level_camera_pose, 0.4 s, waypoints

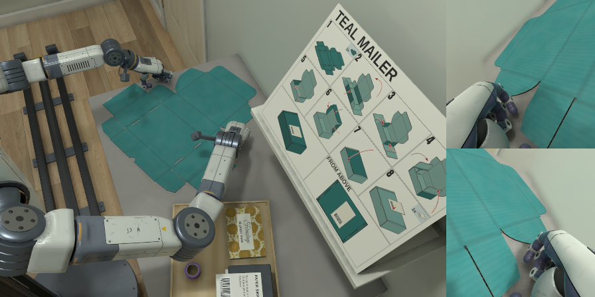R 31 1096 750, 3 99 12, 25 -12 96, 27, tips 16 17 107, 16 76 108, 6 44 75, -10 40 67, -21 39 60. L -239 1096 1012, 12 99 4, -96 12 -27, 27, tips 16 -18 106, 16 -76 107, 6 -44 74, -10 -40 66, -21 -39 60. Base. Camera 1096, 0 83 55, 100 0 0
R508774438503599512525488596027t500500500i500500500m500500500r500500500l500500500 L440774503512599504404512473027t500500500i500500500m500500500r500500500l500500500 B500500500

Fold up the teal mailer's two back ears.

R507774438503599512524488596027i499500500 L441775503512599504405512472027
